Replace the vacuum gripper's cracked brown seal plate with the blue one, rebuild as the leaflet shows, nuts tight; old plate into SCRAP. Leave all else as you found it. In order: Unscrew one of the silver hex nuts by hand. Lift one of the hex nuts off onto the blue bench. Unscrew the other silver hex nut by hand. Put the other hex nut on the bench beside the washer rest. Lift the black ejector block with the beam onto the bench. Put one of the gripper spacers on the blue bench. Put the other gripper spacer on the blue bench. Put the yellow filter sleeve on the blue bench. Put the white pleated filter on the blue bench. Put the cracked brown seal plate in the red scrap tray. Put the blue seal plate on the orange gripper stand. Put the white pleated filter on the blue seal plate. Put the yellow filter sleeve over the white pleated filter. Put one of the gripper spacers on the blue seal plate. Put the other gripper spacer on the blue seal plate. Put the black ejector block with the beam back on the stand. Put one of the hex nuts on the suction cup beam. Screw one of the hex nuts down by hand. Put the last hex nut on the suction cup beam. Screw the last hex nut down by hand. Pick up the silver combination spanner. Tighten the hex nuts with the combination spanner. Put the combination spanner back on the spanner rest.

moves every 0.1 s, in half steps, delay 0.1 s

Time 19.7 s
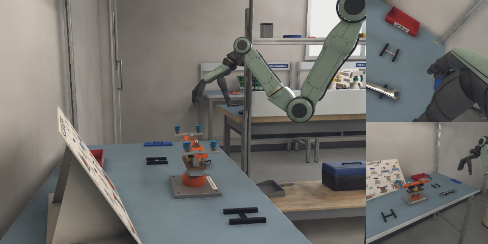C510 R530544623500600500400500509115t519487648i527625649m505626650r484626645e614547600

hold
B504500500
B515500500
B528500499
B539500499
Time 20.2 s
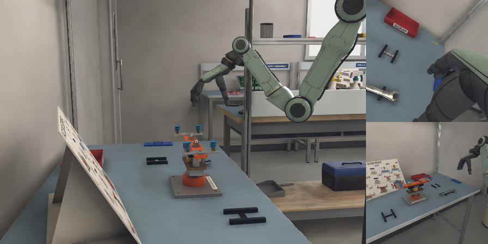C510 R526543624499600500400499509115t519487648i527625649m505626650r484626645e612548600

B547500499
B551500499
B550500499
B543500499
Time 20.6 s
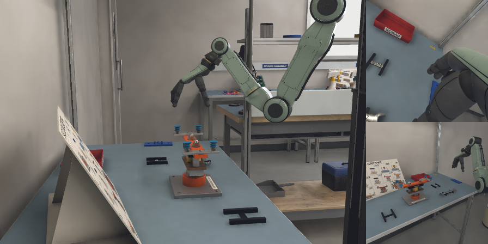C510 R504544626500600500400500510115t519487648i527625649m505626650r484626645e592548602

B533500499
B521500499
hold
hold
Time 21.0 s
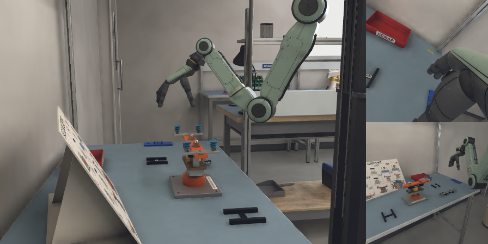C510 R492544628500600500400500510115t519487648i527625649m505626650r484626645e577547604

hold
hold
hold
hold
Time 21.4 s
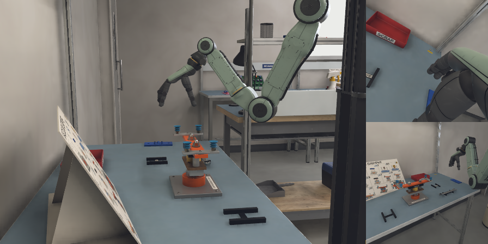C510 R493543628500600500400500510115t519487648i527625649m505626650r484626645e577547604

hold
hold
hold
Ri498500500m500489500r500496501
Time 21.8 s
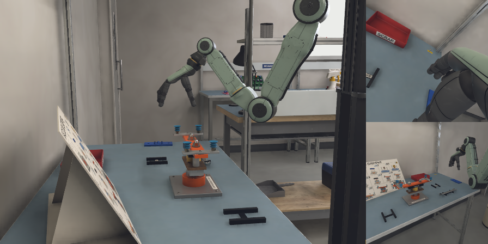C510 R493543628500600500400500510115t519487648i527625649m505626650r484626645e577547604

Ri496500500m500459491r500473498
Ri494500499m501435465r501433476
Ri494500499m503443447r502430446
Rm501470456r503457440
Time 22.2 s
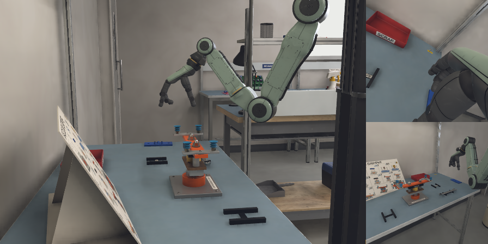C510 R493544628500600500400500510090t519487648i523624649m507569628r484574634e577548604

Rm501492479r502488460
Rm501497492r501501486
Rm500500494r500500495
hold
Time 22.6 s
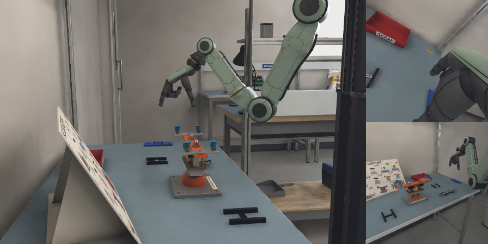C510 R493544628500600500400500510082t519487647i519625648m508552594r487549582e577548604

hold
R501500490t500501500i500492502
R502500480500498500500t500505501i500489502
R506498462t500508501i500487501
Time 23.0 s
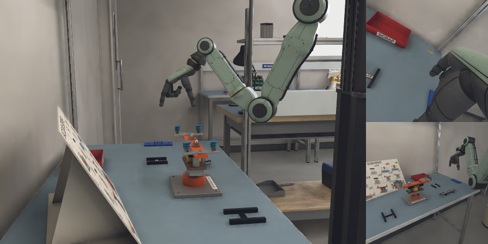C510 R493544626500600500400500510079t520488648i519620649m507553590r486548580e577548604

R508498442500496500500t500510501i500489500
R512498421500494500500t500510500i500490500
R513496410500494500500t500510500i500490497
R514496404500494500500t500510500i500489491
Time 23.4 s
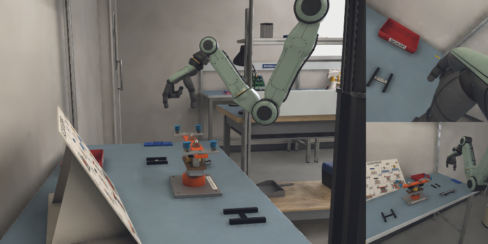C510 R495543612500600500400500506059t520500649i519605650m507553590r486548580e580549598

R514496400500492500500t500509499i501490486
R514498400499492498500t500510493i502491484
R513498402497494499500t501511486i502491490
R513496402497494499500t502511481i502491495
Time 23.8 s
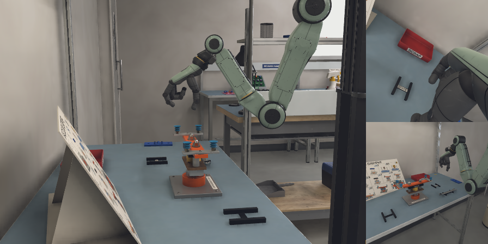C510 R498542591500600501400500501039t520514645i521590633m507553590r486548580e583551590

R515496401499492498500t501509487i501490499
R515496401500492500500t501509493i501494499
R513498402498492501500t501510498i501495500
R513498402497492499500i501495500
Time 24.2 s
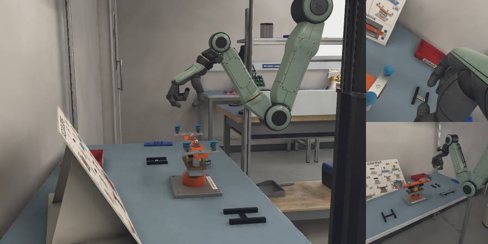C510 R501541569500600501400500496021t522526629i523580630m507552590r486548580e584552583

R513496402497494499500t500506500i500496500
R513496402498494501500t500501500
R512496405500492500500t500501500
R512496417t500502500
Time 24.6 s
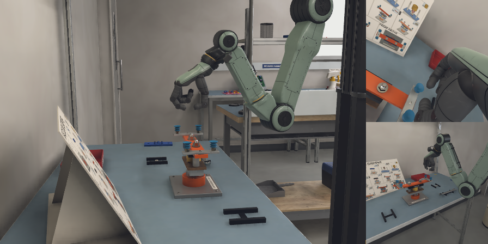C510 R505541547500600501400500491012t522533629i523577630m508552590r486548580e584551575

R509498435497496499500
R507500457497496499500t500502499i501496499m500500499r500500499
R504498475t500501500i500499500m501500500r501500500
Rt500501500i500499500r501500500
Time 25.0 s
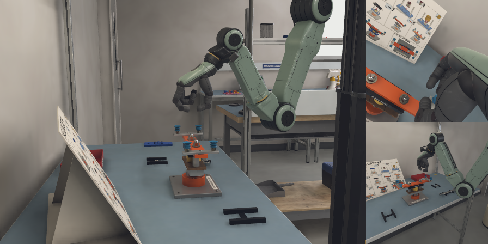C510 R507540535500600501401500488009t523535628i524575630m508552589r486548579e583550569

R501500497i500502501m500500501r500500501
R500500500t500501500i500501500
hold
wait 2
R498508501
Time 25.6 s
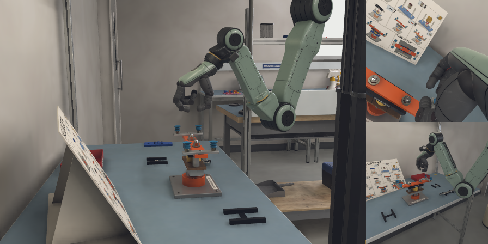C510 R507540534500600500401500488009t523536629i524576630m508552590r487548580e583550568

R498516504
R497532506
R496546509
R494556510
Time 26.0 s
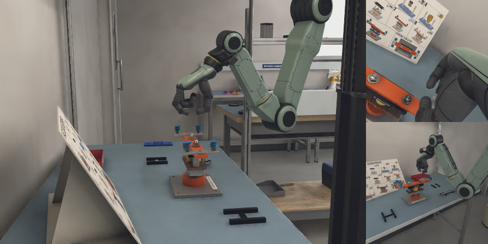C510 R506544534500600500401500488009t523536629i524576630m508552590r487548580e586551570

R494560510
R495554507
R498542504
R500528500
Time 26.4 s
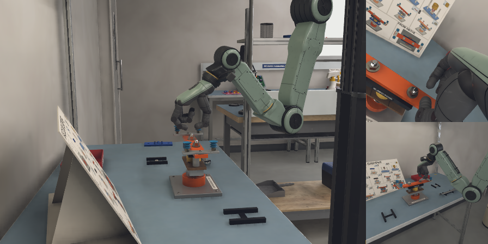C510 R505556536500600500401500488009t523536629i524576630m508552590r487548580e593553575

R500518500
hold
R500502500
hold
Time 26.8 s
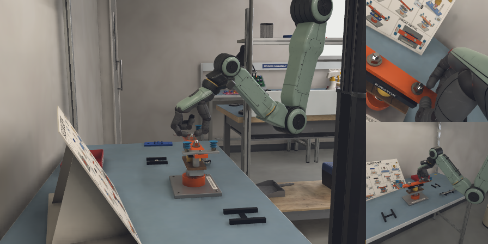C510 R505561536500600500401500488009t523536629i524576630m508552590r487548580e596554576

hold
R512500489
R520500475500498500500
R514498460
R503500452
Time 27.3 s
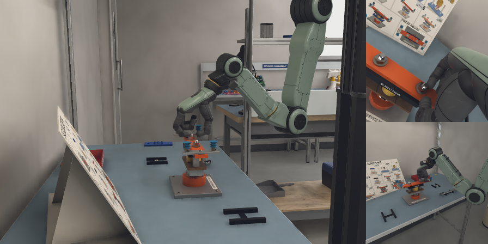C510 R507561534500600500401500488010t523536629i523578631m508552590r487548580e597554576

R490502462
R477502488i500497499
R474498519i500499500
R483498542
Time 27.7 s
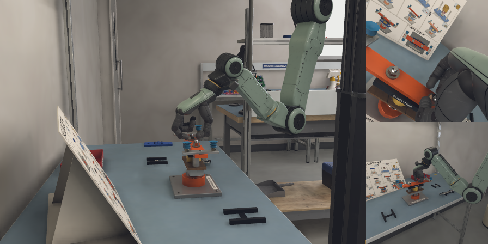C510 R505561527500600500401500487009t523536629i524576630m508552590r487548580e593553573

R499498547
R513502543t494503499
R521502513t496503499
R525500483t499501500
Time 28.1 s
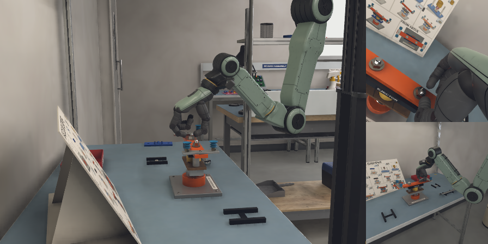C510 R504561535500600500401500487009t523536629i524576630m508552590r487548580e595554576

R516500459
R503500450
R488502463
R477502488
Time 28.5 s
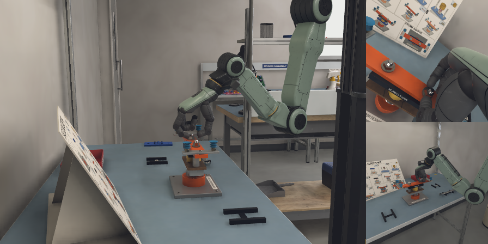C510 R507561529500600500401500487009t522537629i523577631m508552590r487548580e596554574

R474498519
R483498542
R499498547t499500500
R512500541
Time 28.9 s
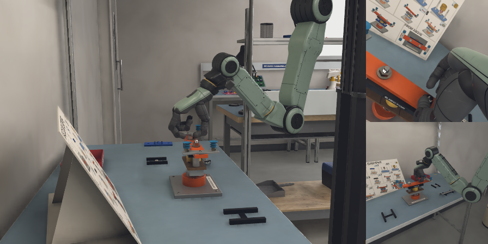C510 R503561530500600500401500487012t526533630i524576631m508552590r487548580e593553574

R521502513t498502499
R525502483
R517500458t500501500
R502500448t501500500
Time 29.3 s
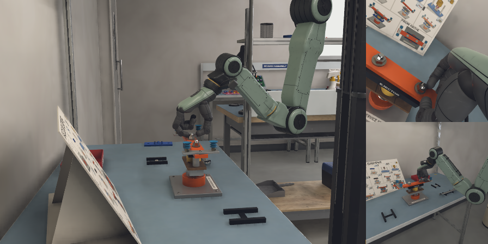C510 R507561534500600500401500487009t522537629i523577631m508552590r487548580e597554576

R488502463
R475500489
R474498519
R483500542
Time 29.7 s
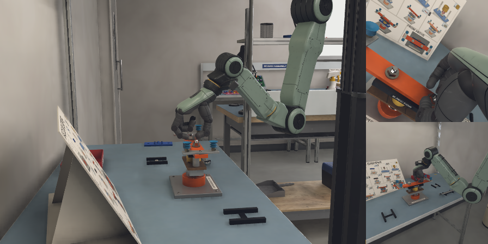C510 R504561527500600500401500487008t522537629i524576631m508552590r487548580e593553572

R499498547
R512500541t494503499
R521502513t496503499
R525502483t499501500
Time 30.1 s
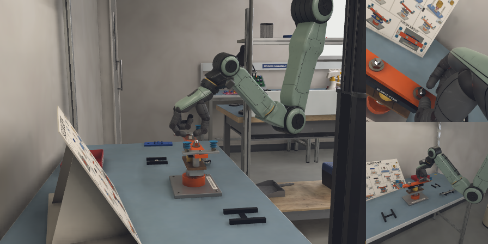C510 R504560535500600500401500487009t523536629i524576631m508552590r487548580e595554576

R518500460
R503498450t501500500
R488502463
R477500488
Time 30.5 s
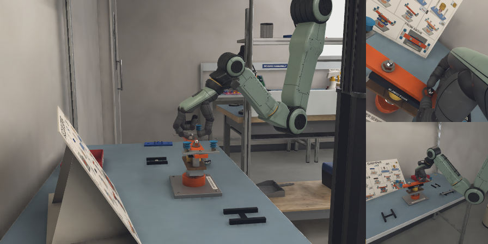C510 R507560529500600500401500487009t522537629i523578631m508552590r487548580e595554574

R474498519
R483500542
R499500547
R512500541
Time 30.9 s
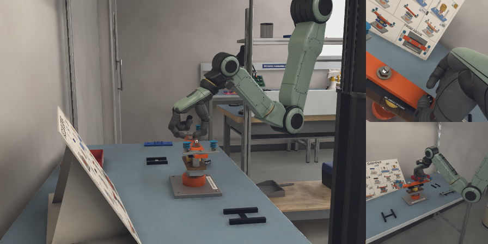C510 R503560530500600500401500487011t526533630i524576631m508552590r487548580e593553573

R521500513t498502499
R525500483
R516500459
R502500448t501500500
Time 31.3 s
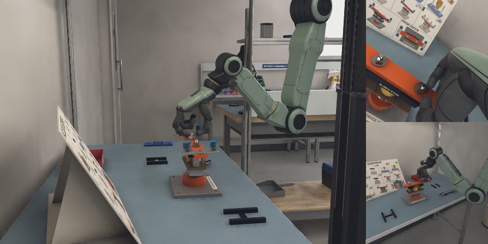C510 R507560534500600500401500487009t522537629i523577631m508552590r487548580e597554576

R488502463
R477502488
R474498519
R483498542
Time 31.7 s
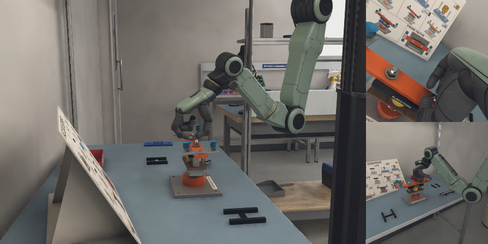C510 R504560527500600500401500487008t522537629i524576631m508552590r487548580e593553572

R499498547t499500500
R512502541t494503499
R521502513t497503499
R525500483t499501500
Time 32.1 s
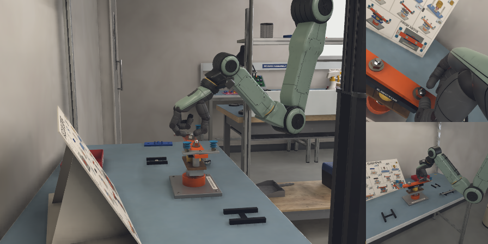C510 R504560535500600500401500487009t522536629i524576631m508552590r487548580e595554576

R516500459
R503500450t501500500
R488502463
R477500488
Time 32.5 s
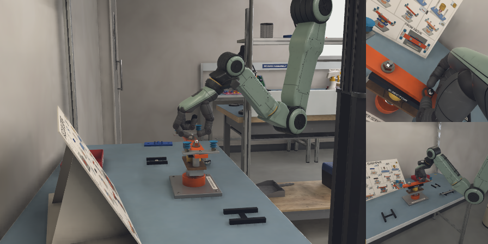C510 R507560529500600500401500487009t522537629i523577631m508552590r487548580e595554574

R474498519
R483500542
R499500547
R510500545t494503499
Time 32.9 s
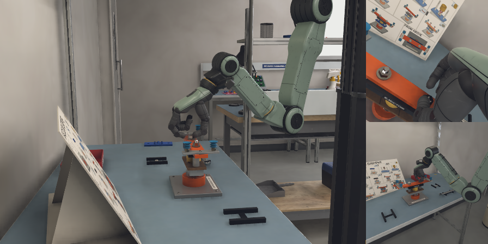C510 R503560530500600500401500487011t527534630i524576631m508552590r487548580e593553573

R508500526t497503499
Rt499501500
hold
Rt501500500
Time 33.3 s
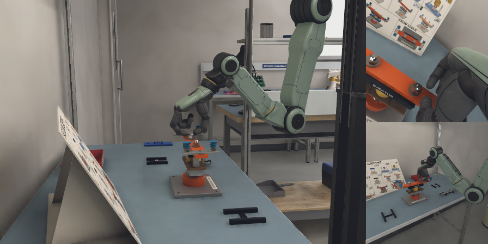C510 R504560537500600500401500487008t521537629i524576631m508552590r487548580e595554576

R503500498
R515500489
R523500475
R517500461
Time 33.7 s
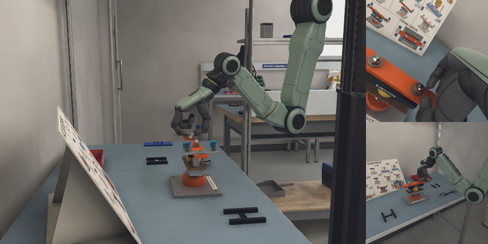C510 R505560535500600500401500487008t522537629i524576631m508552590r487548580e596554576

R503502450
R488504463
R477500488
R475498521
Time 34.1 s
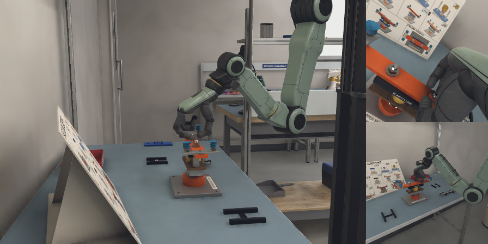C510 R506561527500600500401500487008t522537629i524576631m508552590r487548580e594553573

R483500542
R499498547
R512500541t495503499
R521502513t497502499
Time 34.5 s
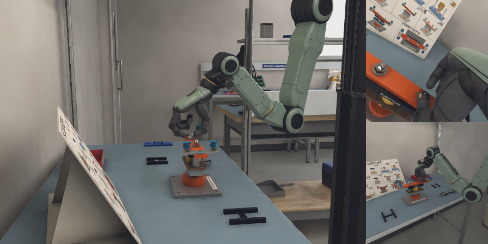C510 R503560533500600500401500487010t524535630i524576631m508552590r487548580e594553575

R524502482t499500500
R517500458
R505500449t501500500
R488502463
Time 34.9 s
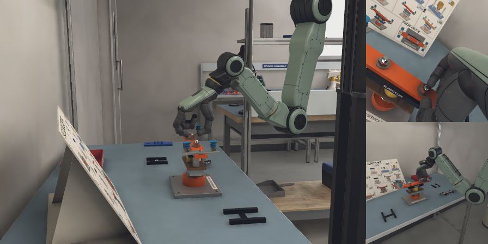C510 R507560532499600500401499488010t521537629i523580632m508552590r487548580e596554575

R475500489
R475498521
R483500542
R499498547
